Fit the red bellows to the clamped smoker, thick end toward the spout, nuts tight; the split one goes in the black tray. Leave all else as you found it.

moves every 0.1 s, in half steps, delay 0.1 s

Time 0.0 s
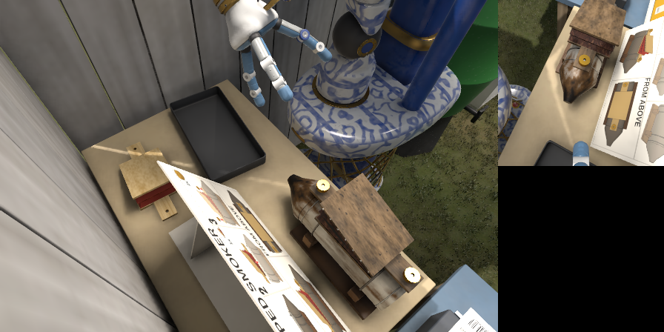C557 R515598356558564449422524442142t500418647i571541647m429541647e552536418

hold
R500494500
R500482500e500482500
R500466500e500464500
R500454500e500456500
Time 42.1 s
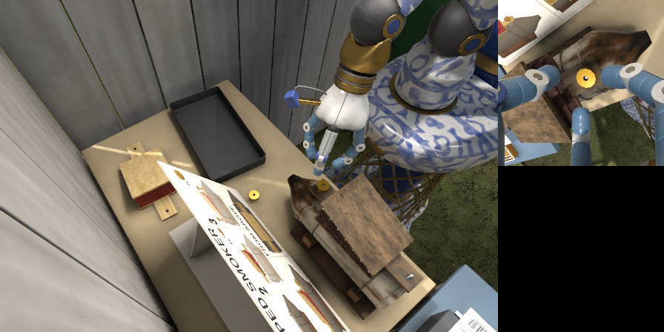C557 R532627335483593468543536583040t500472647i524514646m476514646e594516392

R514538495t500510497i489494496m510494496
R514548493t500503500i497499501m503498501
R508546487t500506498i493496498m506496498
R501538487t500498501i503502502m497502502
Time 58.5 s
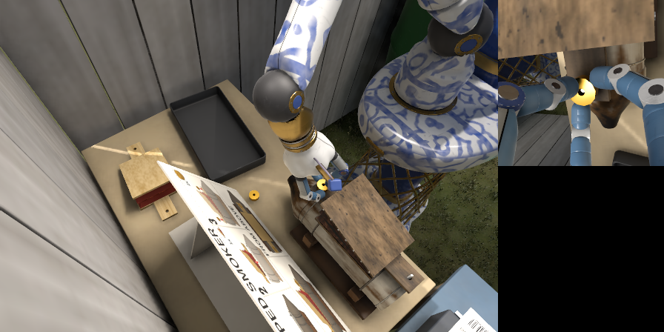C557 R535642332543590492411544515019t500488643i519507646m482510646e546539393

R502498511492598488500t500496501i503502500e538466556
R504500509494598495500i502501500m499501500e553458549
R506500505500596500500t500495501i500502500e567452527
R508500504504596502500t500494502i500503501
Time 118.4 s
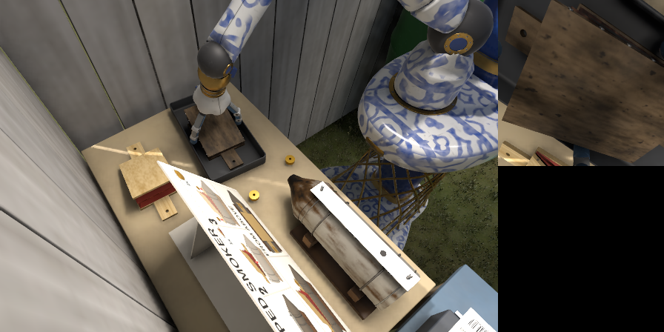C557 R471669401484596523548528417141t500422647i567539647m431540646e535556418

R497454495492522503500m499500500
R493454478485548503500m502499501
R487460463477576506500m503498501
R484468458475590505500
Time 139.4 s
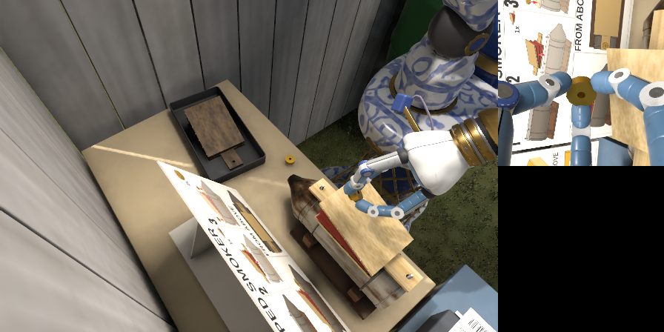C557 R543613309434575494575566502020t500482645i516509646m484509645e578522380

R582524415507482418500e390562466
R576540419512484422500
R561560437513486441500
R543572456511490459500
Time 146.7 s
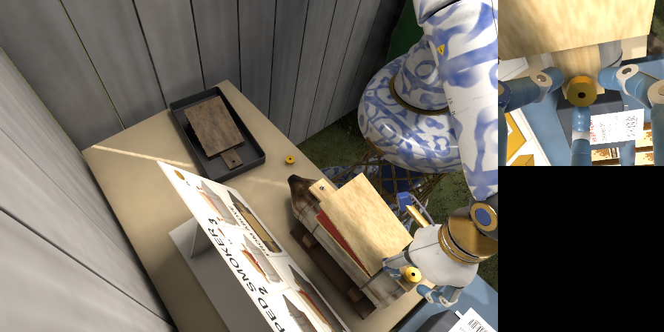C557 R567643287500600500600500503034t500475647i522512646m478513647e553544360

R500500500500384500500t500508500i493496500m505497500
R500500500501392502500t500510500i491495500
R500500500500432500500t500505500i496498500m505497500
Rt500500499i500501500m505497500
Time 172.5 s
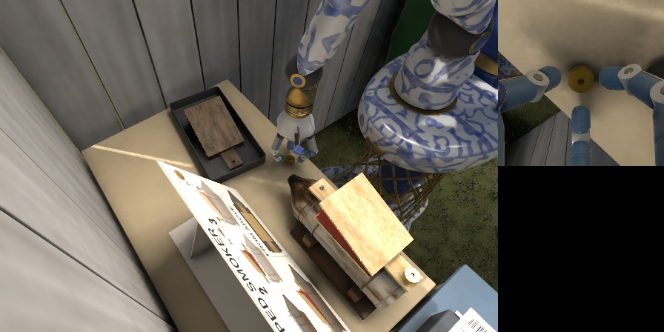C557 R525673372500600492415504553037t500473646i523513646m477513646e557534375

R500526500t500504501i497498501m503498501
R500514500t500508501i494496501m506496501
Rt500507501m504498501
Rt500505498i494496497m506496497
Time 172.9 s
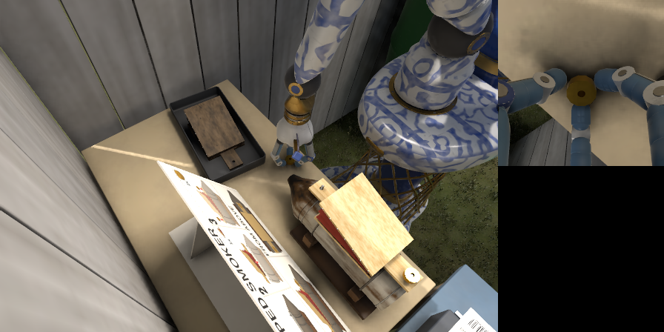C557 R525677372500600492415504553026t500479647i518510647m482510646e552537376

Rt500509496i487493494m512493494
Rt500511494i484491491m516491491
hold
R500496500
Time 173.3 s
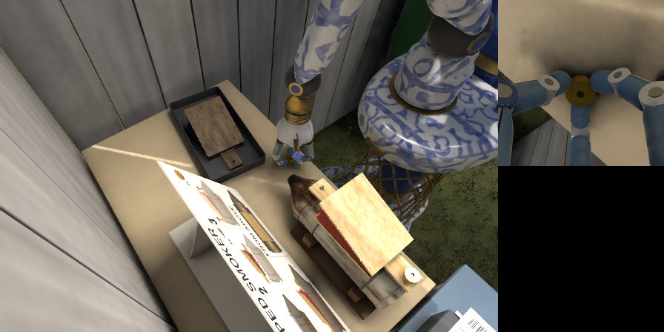C557 R525677372500600492415504553020t500482646i516508646m484509645e551537377

R500482500
R502462499500496500500
R503434491500486500500
R507408478500478500500
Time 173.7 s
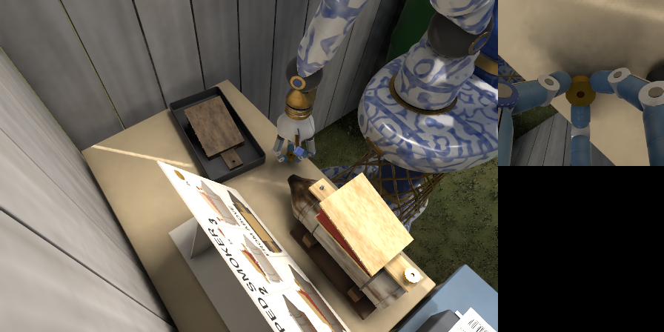C557 R525671372500600492414504551020t500482646i516508646m484509645e555534376

R511396459502470499500
R514396439502462499500
R519402422502456499500
R521410410502456499500
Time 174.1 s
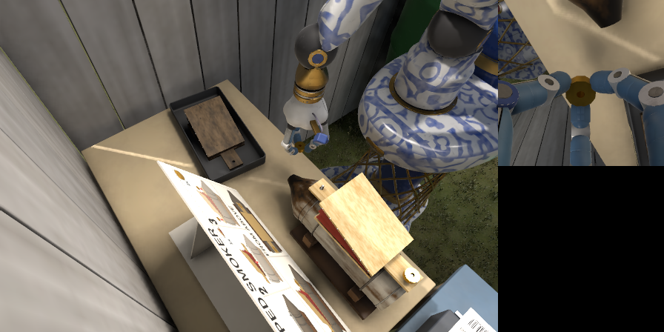C557 R528649361501600492404503528020t500482646i516508646m484509645e575524376

R522422405502458499500
R523432402499462498500
R521448413499470498500
R518468430499478498500
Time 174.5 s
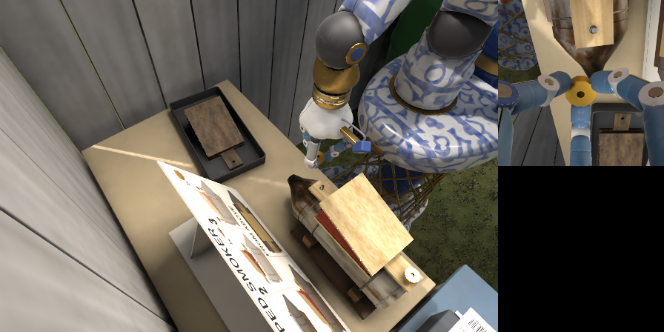C557 R533633341503600493400503498020t500482646i516508646m484509645e586520378

R511490452499488498500
R505506472499494498500
R504508488
hold
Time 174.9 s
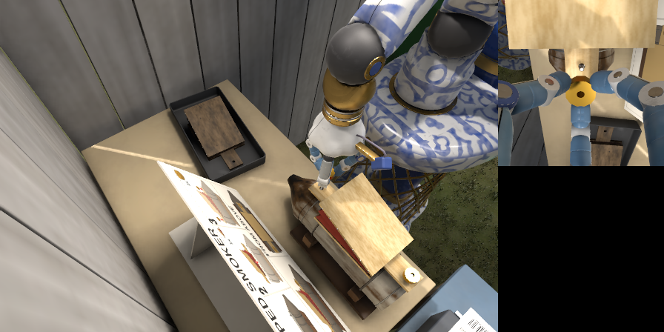C557 R535631332505600494401504490020t500482646i516508646m484509645e586521375

hold
hold
R498510501
R499520503501500502500
R499526503
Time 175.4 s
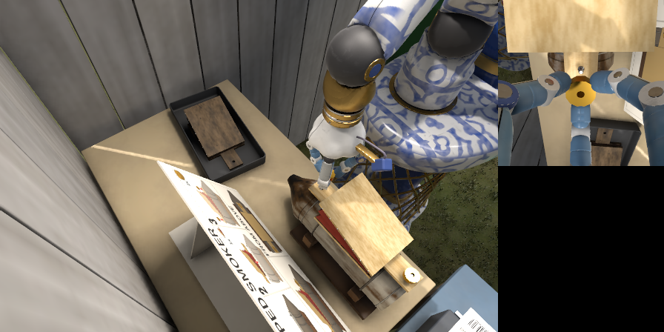C557 R535632332505600494401504490020t500482646i516508646m484509645e586521374

R501526502
R500522500
R500516500e500506486
R500512500m514492493
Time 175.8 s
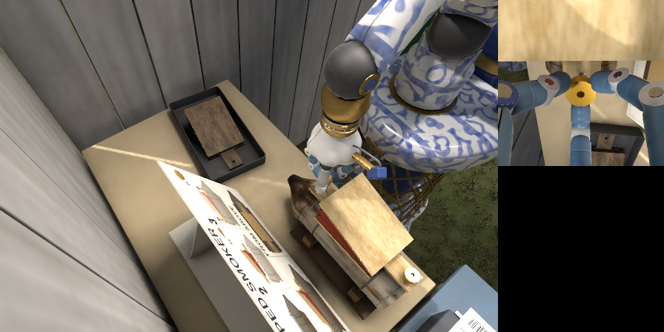C557 R535638332504600494401504490020t500482646i516508646m484509645e584522371

R500510500501500502500
R498508501
R500508500
hold
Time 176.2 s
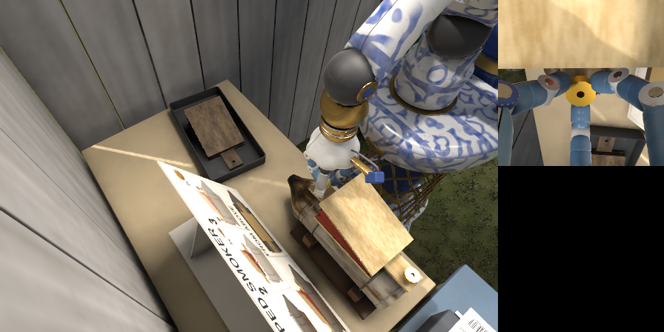C557 R535640332504600495401503490020t500482646i516508646m484509646e584523369

hold
hold
R500504500t500516492i479488487m521488487
R500508500t500514494i482490490m517490490
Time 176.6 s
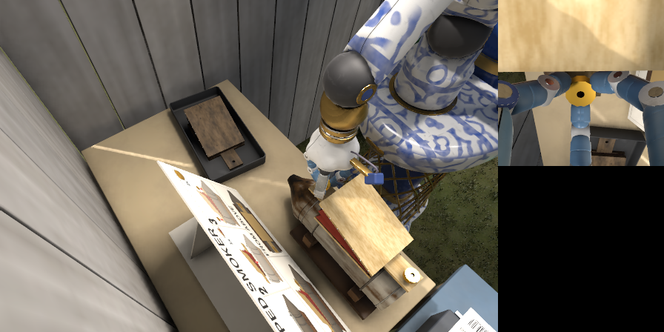C557 R535641332504600495401503490020t500482646i515508646m484509646e584523369

Rt500505498i494497497m506496497
R500500500501500497500t500499500i501500500m499500500
R498498501506496481500t500498500i501501500m499501500
R497500499511490463500t500501500i497498499m503499499
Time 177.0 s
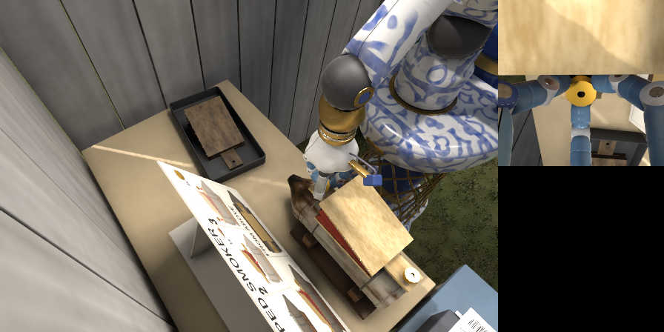C557 R535642332506600496401506489022t500481646i517510646m483510646e583524368

R495500496512488458500t500510496i486492493m513493494
R496500498510490462500t500517492i478487487m521488488
R500500500506494477500t500520489i474485483m526486483
Rt500519490i475485484
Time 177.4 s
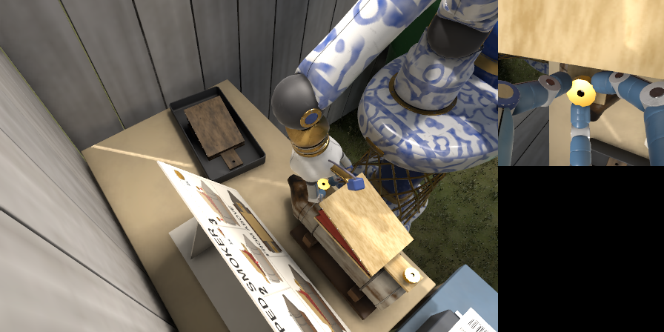C557 R535642332534594506407534484020t500483645i515510645m484508645e572532360

R503502501t500515492i476485484m525487484
R503502501499506498500
R502502503499542496500
R502502503500578493500
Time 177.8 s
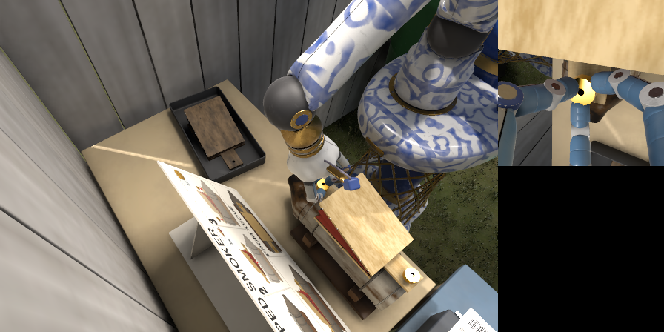C557 R535641332536593503408536489015t500489642i515509645m485508645e570533360

R503502505499594491500
R505502504498598494500
R506500501499600496500
R506500501498600497500t500512493i474487484m523487485
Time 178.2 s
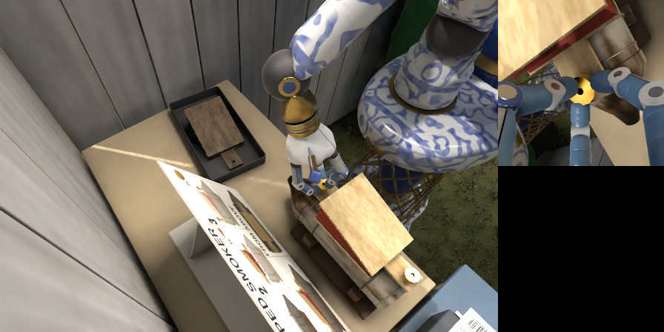C557 R535642332534591477424541551015t500488643i516508645m485508645e570530365

R507500500499598498500
R506500498503598501500
R507500495504598499500
R507500496507598500500
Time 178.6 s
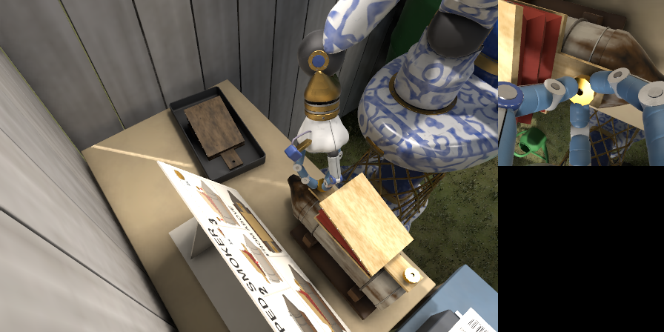C557 R535642333509591460479541589015t500488643i515508645m485508645e579523373

R507502496509598499500
R504502495508592497500
R501502494503558498500
hold
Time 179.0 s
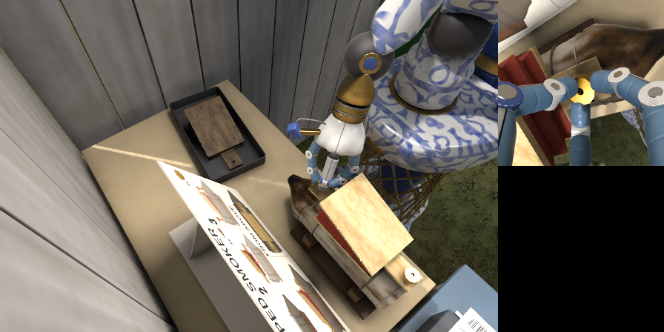C557 R535641332484593467540537584015t500489642i516508646m485508645e589519377

hold
Ri474488483m522485485
Rt500509495i479491488m517488489
Rt500503499i493497497m506496497
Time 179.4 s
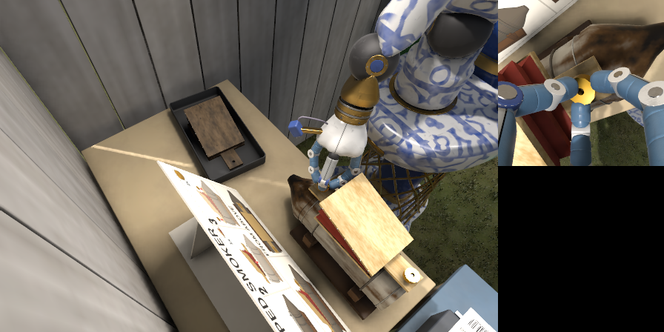C557 R535641332483593467543537582015t500489642i516509646m485508645e590519377

R499502498500496500500t500499500i501500500m500501500
R498502501494470502500t500498500i501500500m499501500
R496502505486440505500t500497500i501500500m499501500
R495500506482422505500t500497501i501500500m499501500
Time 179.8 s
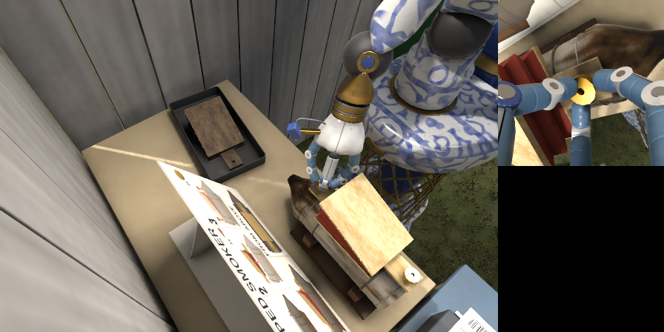C557 R535641332488592462530540587019t500488642i518510646m483509646e589519378

R493500504481412504500e443522476
R492500503483404500500
R488500501489402498500
R490500500494402499500
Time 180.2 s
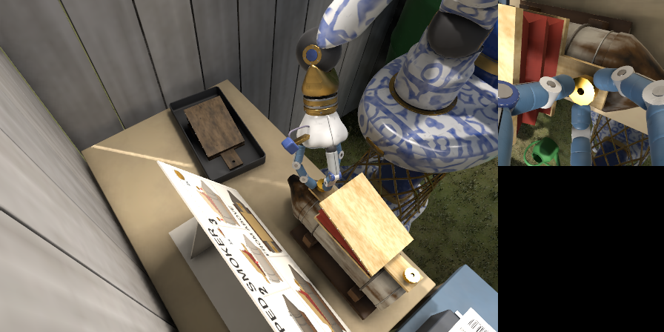C557 R535641333518586452470551581022t500485643i519510646m482510646e577524374

R493500497500402500500
R497502492503402505500m500500499
R500502490506404513500t500499500i501500500
R504500492507404517500t500498504i496498501m503498501
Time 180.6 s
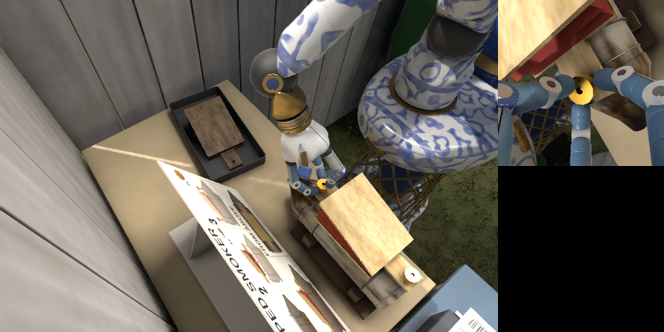C557 R534641332544587477422549539022t500485643i519510646m482510645e566532365

R507500493506404523500i496498500m502499501
R505500494502422521500t500499503i498500500
R505500497501460512500t500504497i492495495m507497496
Rt500513492i483489489m518491490
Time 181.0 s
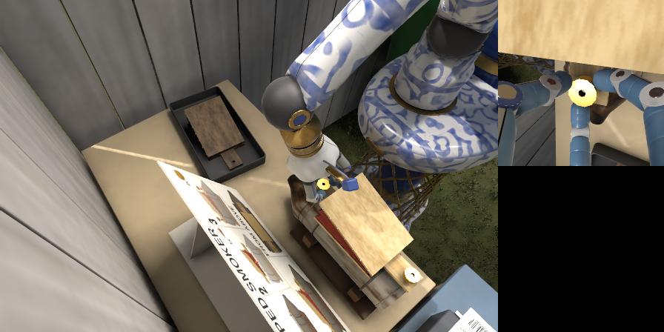C557 R535641332536593506408537485023t500483647i517511647m482510647e569533360

Rt500516490i478485486m523488486
R501500502499518498500
R499500503498556494500t500514492i478485485m524488485e500496507
R501502504499584491500i475486483m524487484
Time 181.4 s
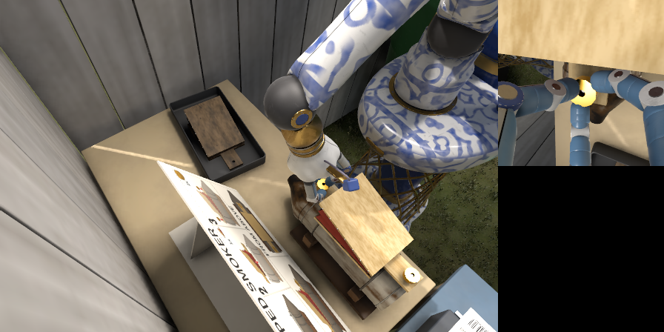C557 R535641332537593502407537494016t500490642i516508646m483509646e569533360

R502500503499594491500
R503500505498598494500i474487484m523487485
R505500504499598496500t500511494
R505498504499596498500
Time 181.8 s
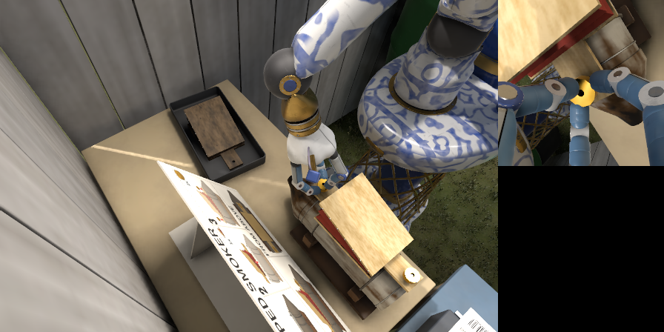C557 R535642332533591475427542554015t500489642i516508645m484508645e571530365

R506498501500596500500
R507498500502596499500
R506498498504596499500
R506500498506596498500
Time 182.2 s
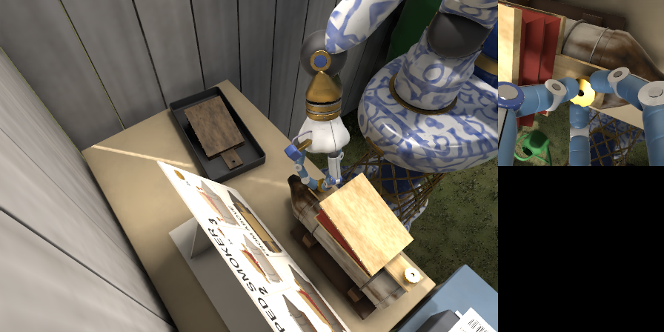C557 R535642332508591460481541589015t500489642i516508646m483508645e579523373

R505500497508596497500
R503500498508578497500t500507497i485493492m514493493
R502500496503542498500t500501500i498499500m501499500
R500502500497498499500t500499500i500501500m499500500
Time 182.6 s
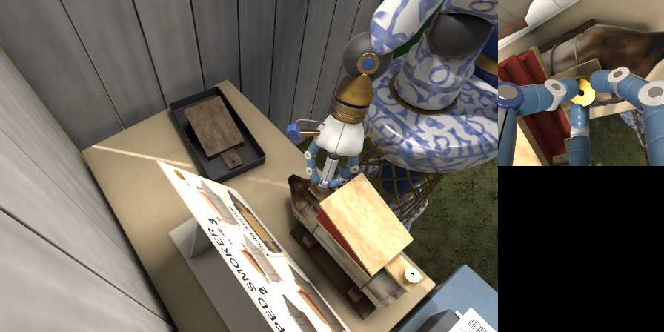C557 R535641332485593466536537586016t500489642i516508646m483508646e589519377

R498502504489454502500t500498500i501501499m498500499
R497502507482428505500t500497500m498500499
R495500506479416502500i501500499e445520479
R492500503480408499500t500498500m499501500
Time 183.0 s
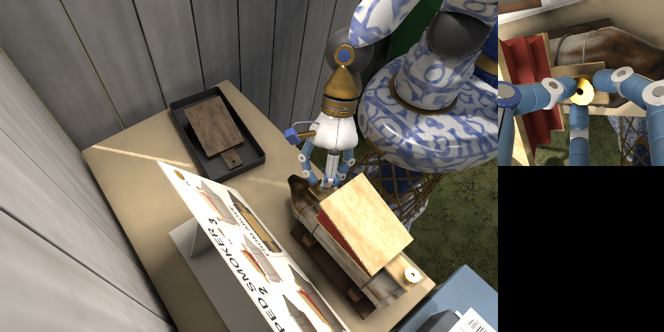C557 R535641333499589455503545589020t500487642i518510646m481509645e585520378

R490500500486406497500
R490500500493406497500m501500500
R493500497500404500500t500498501i501501500
R496500493504404502500t500496502i501501501m500501501
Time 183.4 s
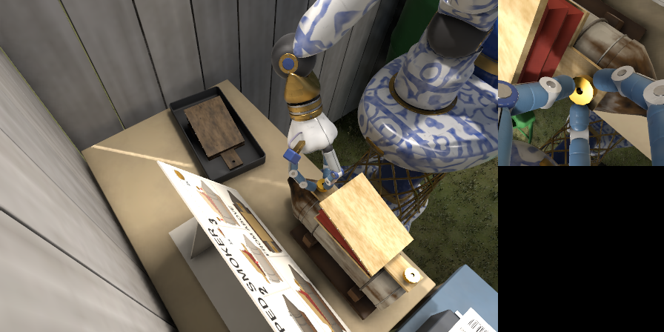C557 R534641333533585460445552566022t500485642i519510646m481509645e571528370

R500500493506406508500t500494503m499502501
R503502493506408515500t500496503i499500501m501501501
R504502492505408521500t500500502i496498500m504499500
R507500493503414522500m504498500
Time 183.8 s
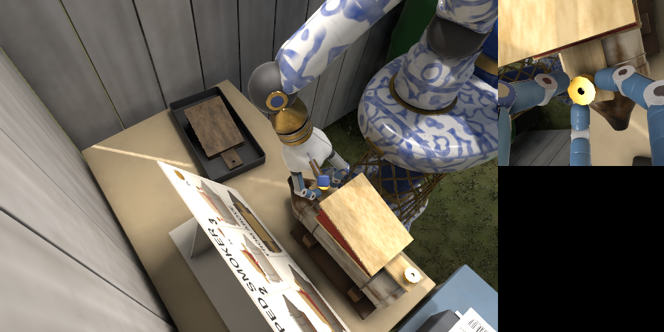C557 R535642332543590492411544514027t500480646i519511647m481511646e566534361

R507500496500446514500t500504501i500501500m504498500
Rt500504500m499501500
R500500500501498502500t500505500
Rt500504498i493495497m507497497
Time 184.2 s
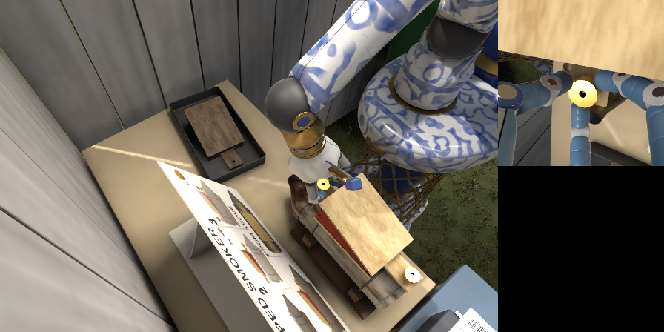C557 R535642332536593506408536484024t500483647i519512647m481510647e570533359

Rt500511494i484490492m518491491
R500500500500506500500t500517490i476485486m526486485
R498500501499540496500t500515492i480489489m521488488
R499500503500576493500t500513493i481490490m520489489e499494513
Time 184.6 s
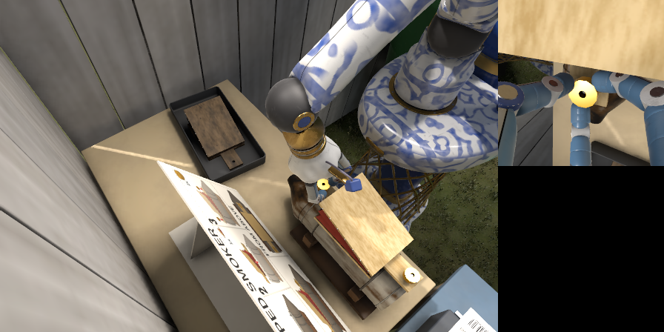C557 R535642332536593504407536489020t500485646i516509646m483509646e570533359

R499500506499592491500t500514493i480490489m521488488
R501500504497596492500t500516492i478488487m523487486
R501500504497596495500t500517491i475487485m526485484
R505502504499594498500t500513493i475486484m526486483
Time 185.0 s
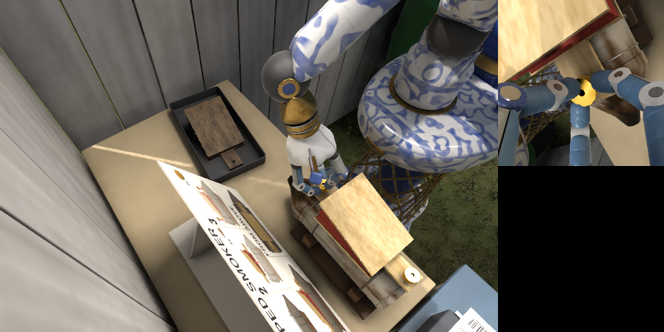C557 R535641332535591477424542550015t500490643i516509646m483508646e570530364

R507500503500594500500t500513492
R506500501503594501500m527487483
R504502499504594499500
R506502498507594500500
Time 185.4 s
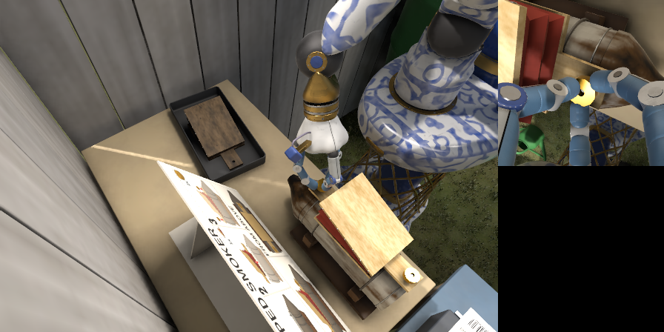C557 R535642332511591460476541588015t500490643i516508646m483508646e579524372

R506502498509594499500
R505502497508586497500t500510494i481490488m521489488
R502502496506552498500t500504498i493497497m507496497
R499502498502512499500t500499500i500501500m499500500
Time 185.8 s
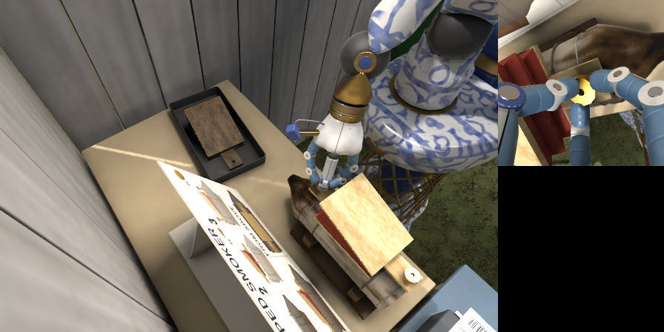C557 R535641332486593466536537585015t500490643i516508646m484508646e589520377

R499502503494468502500i501501500m499501500
R497502507485434506500t500498501i501501500m499501500e466508496
R495502506479416505500t500498500i502501499m498501499
R494500502479408502500t500498500i502501500m497502500
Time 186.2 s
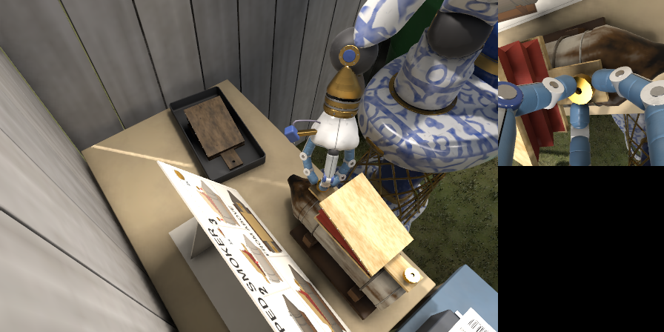C557 R535641333496590456510544589020t500487644i518509646m482509647e587520377

R490500500484404498500t500497500
R490500500491402497500t500496500m499501500
R493500497497400499500t500495501i501501500
R496502493501402502500t500494502m500501500
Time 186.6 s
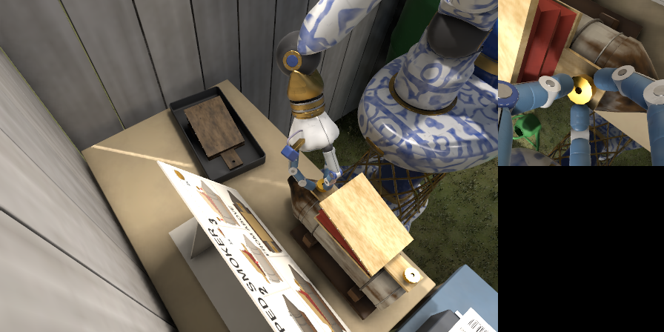C557 R534641333530585457451552570025t500483644i519510646m479511646e572527370

R499502491504404507500t500495502i501501500
R502500492506404513500t500496502
R504500492505406518500t500502501i497499500m504498500
R507500493503406522500
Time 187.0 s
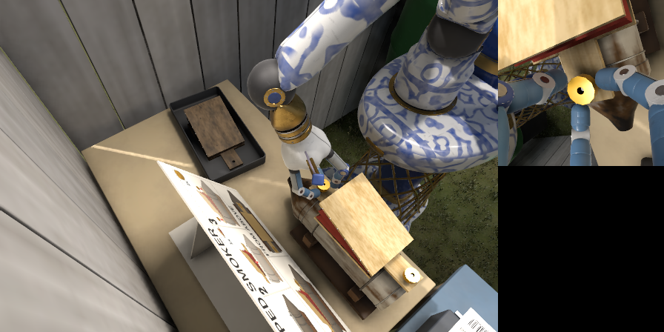C557 R535642332544589489413545520030t500478646i520511646m480511646e566534361

R507500496501432519500t500504500
R503500498501470509500t500504500i501501500
Rt500504500m500501500
Rt500504500i501500500
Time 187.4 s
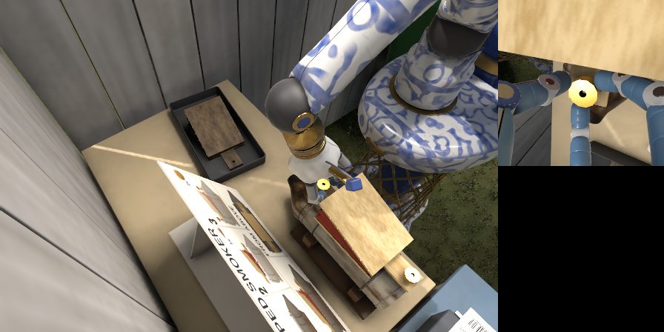C557 R535642332536593507408536483024t500482646i519511646m482510647e570533358

R500500500499526498500t500503498i495497498m506497497
R499500503499564496500t500509495i486492494m515491493
R498500504499588491500t500515491i479488488m523486486e501490516
R499498503497594492500t500519490i476487485m525485484
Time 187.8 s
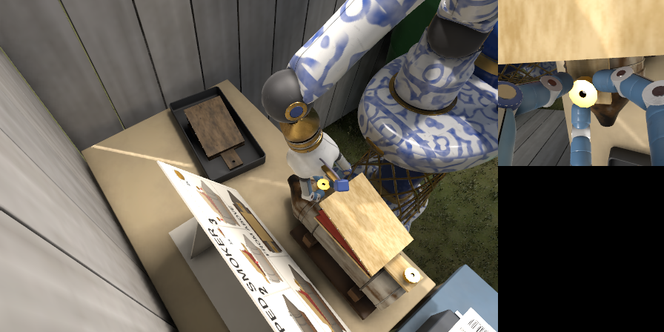C557 R535642332538592495408538513021t500484646i518509646m483510646e570533360

R501498504497596495500t500519490i475488485m525486484
R501500504498596497500t500516491m526488483
R502500503501594497500i476488485m526488484
R504500502502594499500
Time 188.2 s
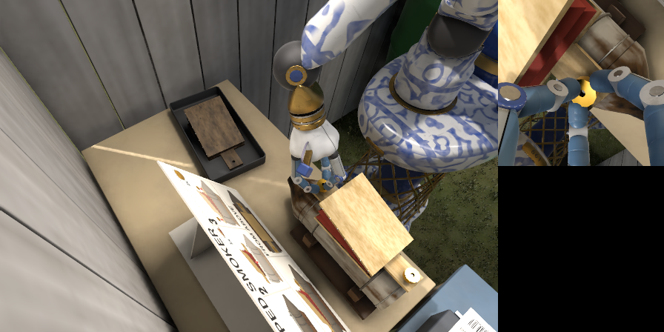C557 R535642332527591468442542570015t500491643i516508645m483507646e573528366

R506500501503594501500
R506500501506594501500
R504500499507592500500
R504502499508592497500i477489486m525489485
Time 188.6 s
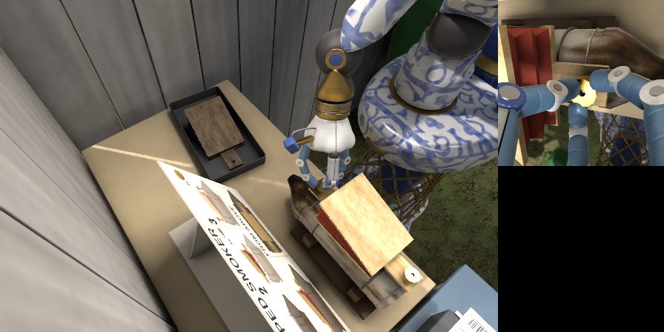C557 R535642332499592460503540592015t500490643i517507645m483507646e584522374

R502502499508568497500t500506497i488495494m513495494
R502502499504530499500t500501500i500501500m500501500
R499502503497484499500t500499500i501501500m499501500
R497502507488444503500t500498500i501501500m499501500
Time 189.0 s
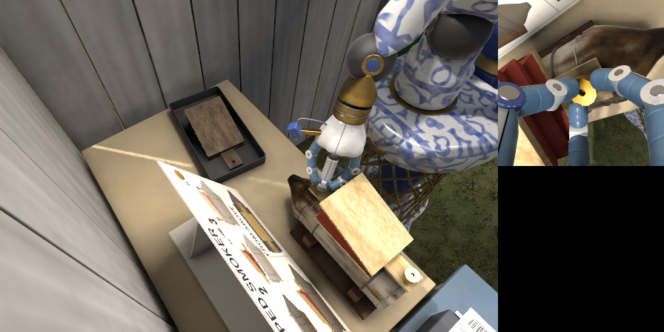C557 R535641332485593466538537585017t500490643i518508646m482507646e591519376

R496502508482422505500t500498500i501501500m499501500e454514490
R493500505479410502500t500498500i502501500m499501500
R493500500483404500500i500500499
R490500500488402496500t500497500i500501500
